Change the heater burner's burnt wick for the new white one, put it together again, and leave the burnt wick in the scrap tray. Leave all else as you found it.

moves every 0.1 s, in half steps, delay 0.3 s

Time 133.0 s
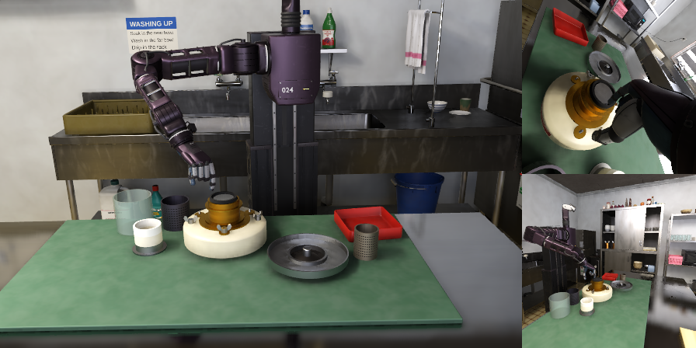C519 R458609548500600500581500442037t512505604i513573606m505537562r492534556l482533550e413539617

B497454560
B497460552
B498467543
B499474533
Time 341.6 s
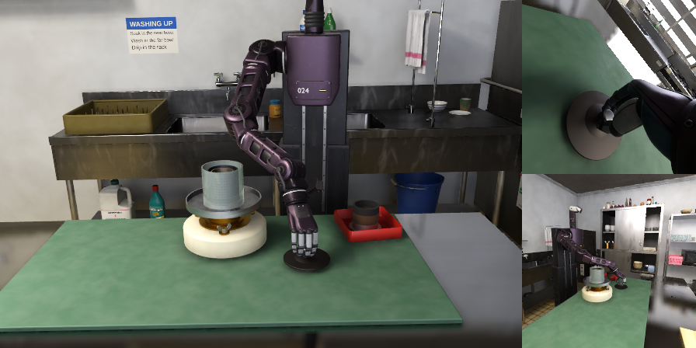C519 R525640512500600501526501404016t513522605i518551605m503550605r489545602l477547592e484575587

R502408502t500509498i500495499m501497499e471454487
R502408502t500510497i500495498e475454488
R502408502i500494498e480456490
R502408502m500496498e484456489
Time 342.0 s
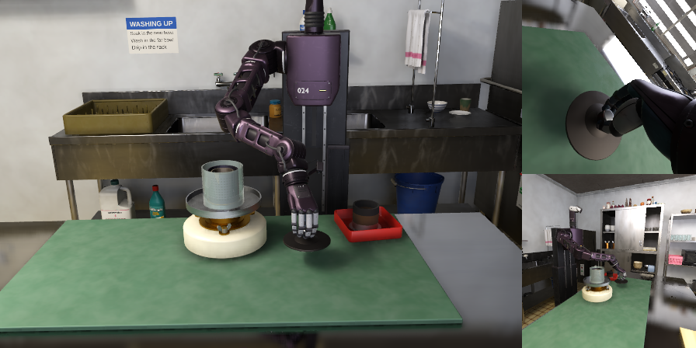C519 R525625512500600500526500404016t513522605i518551605m503550605r489545602l477547592e479569586

R502410502e486456491
R500410502e486456492
R489414508e479458498
R477418517500502500500e468460504
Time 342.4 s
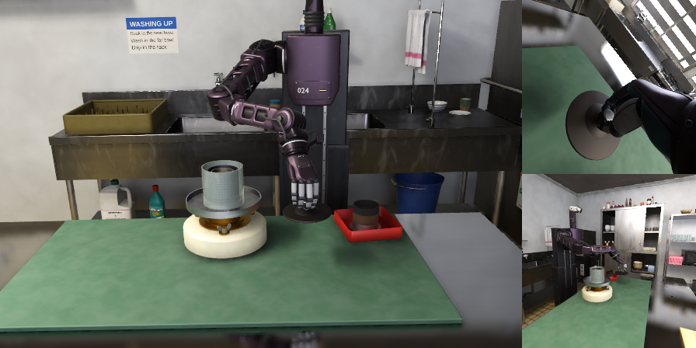C519 R525606512500600500526500404015t512523604i518551605m503550606r489545602l477547592e474560584

R451434532500506500500
R431454546500506500500
R417472555500508500500
R411486558502508500500
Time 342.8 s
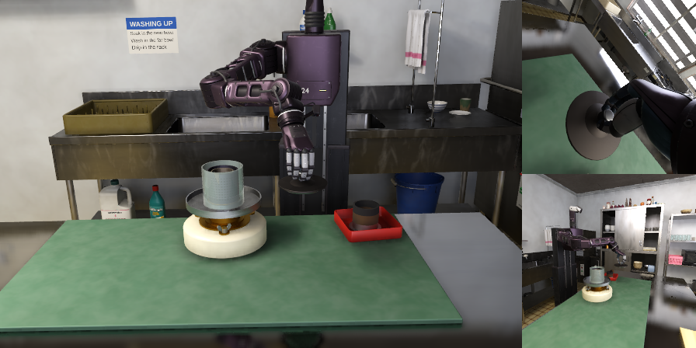C519 R522589514500600500525500403015t512523604i518551605m503550605r489545602l477547592e469551584

R409490558502508500500
R411490556502508500500t502510498
R413490556502508500500e433486572
R411492558500508502500e436480578
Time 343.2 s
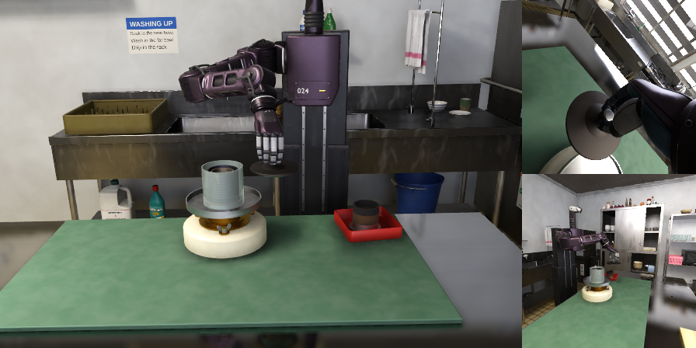C519 R504584525500600500520500402015t512523604i518551605m503550605r489545602l477547592e453549593

R411492558500508502500e442484580
R417492553502508500500
R437504541
R462514526
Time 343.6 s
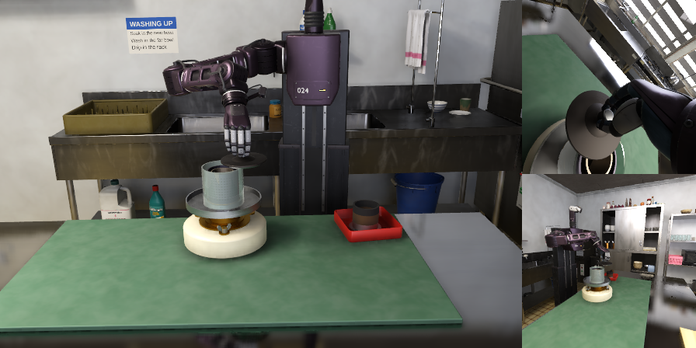C519 R485582536500600500514500401015t513523604i518551605m503550605r489545602l477547592e439547608

R486512511500502502500
hold
R502500502
hold
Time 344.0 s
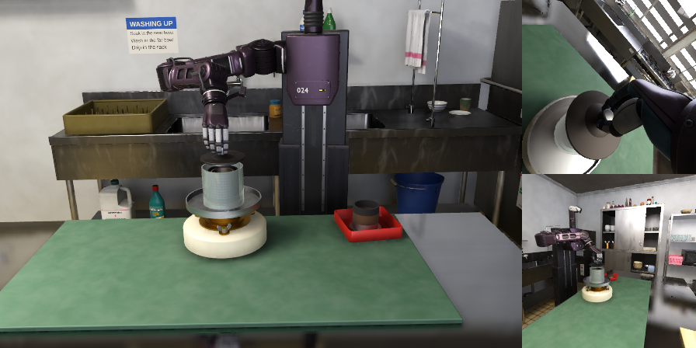C519 R473583544500600500511500401015t513523604i518551605m503550605r489545602l477547592e432546621

hold
hold
R502506500502500500500
R502514498
R502520498
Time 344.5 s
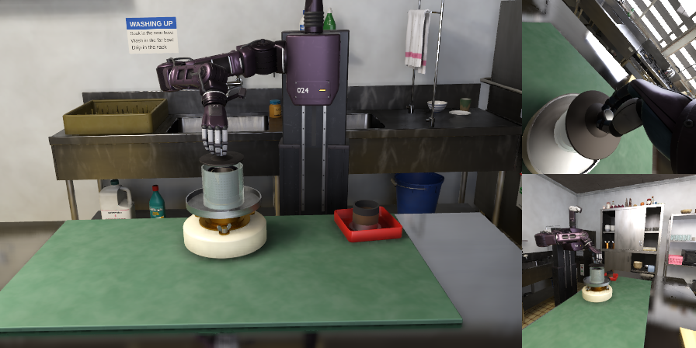C519 R473584544500600500510500401015t513523604i518551605m503550605r489545602l477547592e432546622

R502518500
R502510502
R502502502500500502500
hold
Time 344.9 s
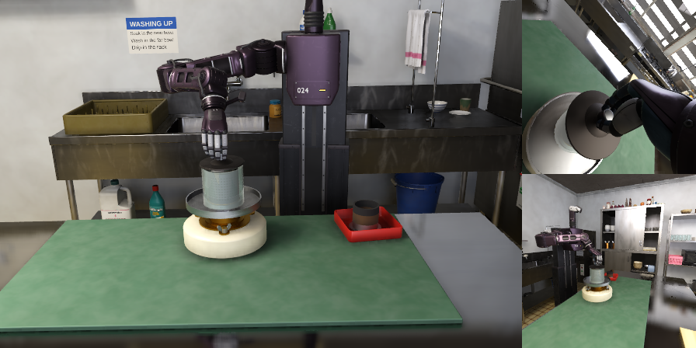C519 R473587543500600501510501401015t513523604i518551605m503550605r489545602l477547592e432547621

R502498502
hold
Rt500505499i499497499m500498499
Rt499500500i500499500m500499500
Rt500498500i500502500m500502500r500502500l500502500
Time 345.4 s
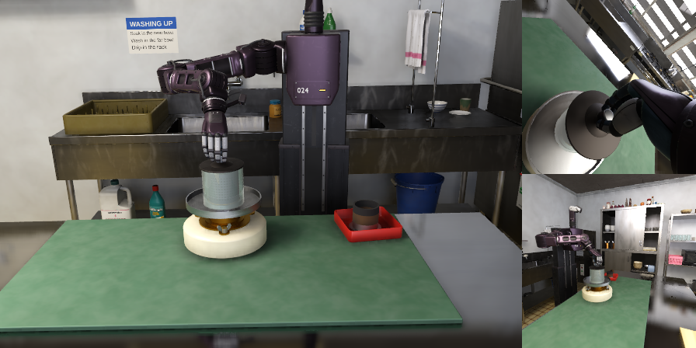C519 R473588543499600502510502401015t513523604i518551605m503550605r489545602l477547592e432547621

Rt500496500i500504500m500505500r500505500l500505500
Rt500491500i500513500m500513500r500517500l499514500
Rt500489500i500515500m500515500r500520500l499517500
Rt500493500i500511500l500513500
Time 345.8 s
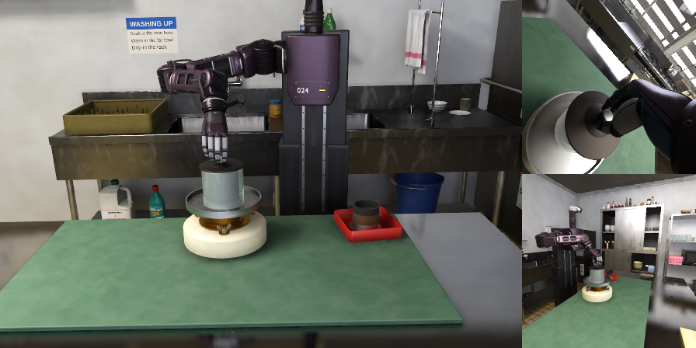C519 R473588543499600502510502401019t513521605i518552606m503551605r489545602l477547592e432547621

Rt500498500r500509499l501510499
hold
Rr500501500
hold
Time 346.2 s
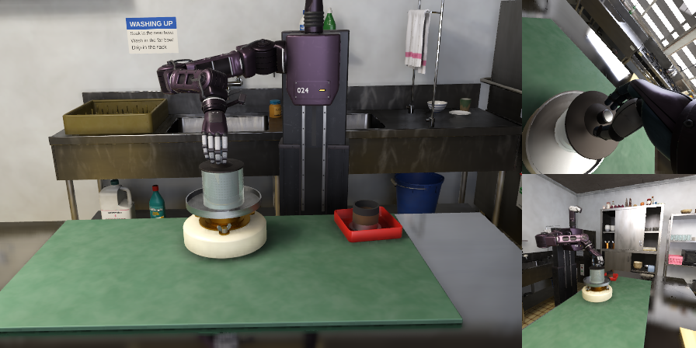C519 R473588543499600502510502401043t513511605i518566606m503566605r489565602l477564592e432547621

hold
hold
Rl499500500
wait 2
R501476504t500488500i500512500m500511500r500512500l500511498
R496452509500498500500t500477498i500521499m500523500r500520500l500519494
R481438528500492500500
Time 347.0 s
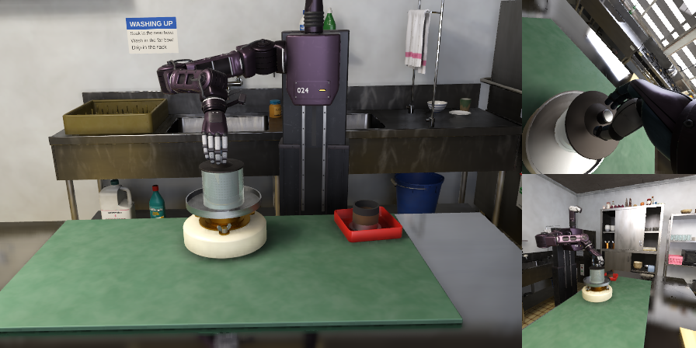C519 R473588543499600502510502401042t513512605i518567606m503567605r489567602l477569592e432547621

R466436547500486500500t500487498
R448452567500480500500i500504499r500506499
R438472579500476498500
R433484586500474498500
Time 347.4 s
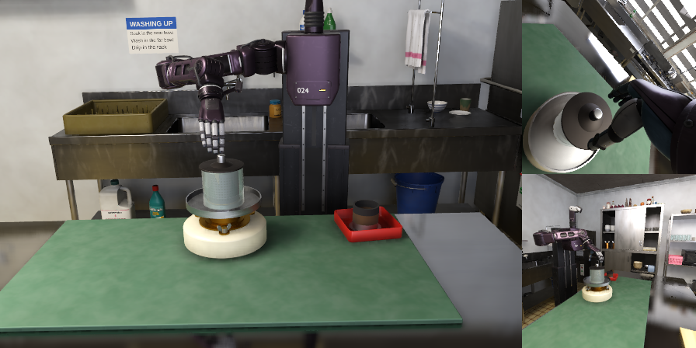C519 R470579547499600502514502401081t513492603i518586605m503588606r489585603l477586586e431544624

R434486588500474500500
R433488586500474500500
R438490579500476500500
R449496565500482500500
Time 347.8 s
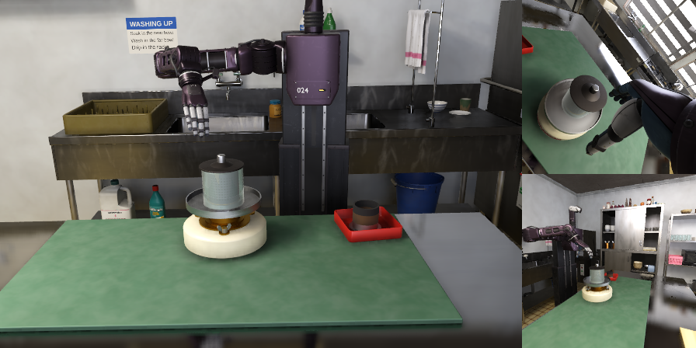C519 R457573563500600501530501405081t513489603i518589604m503590605r489590602l477587586e425539643

R464502546500488500500
R484504521502494500500
hold
hold
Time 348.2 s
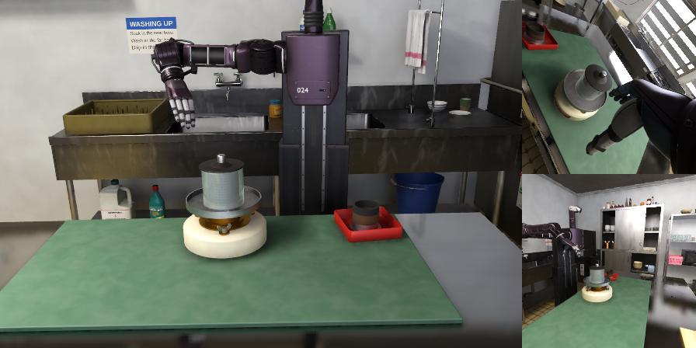C519 R445571579500600500544500410081t513489603i518589604m503590605r489590602l477587586e425533663

R502500500500500500500
hold
hold
hold
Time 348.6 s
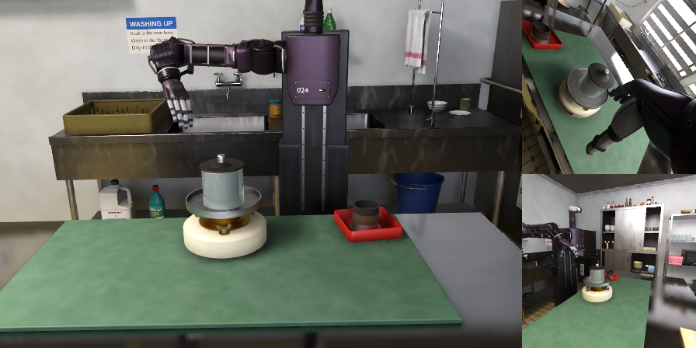C519 R443572580500600500546500411081t513489603i518589604m503590605r489590602l477587586e426532665

hold
hold
hold
hold
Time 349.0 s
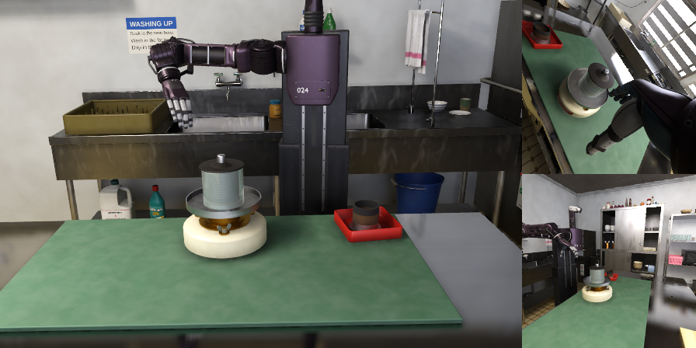C519 R443572580500600500546500411081t513489603i518589604m503590605r489590602l477587586e426532666

hold
hold
hold
hold
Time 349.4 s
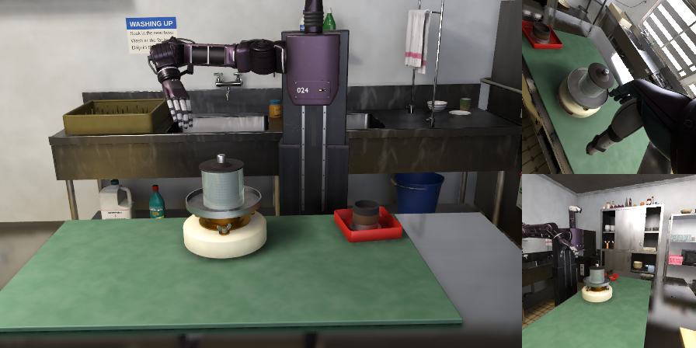C519 R443572580500600500546500411081t513489603i518589604m503590605r489590602l477587586e426532666

done
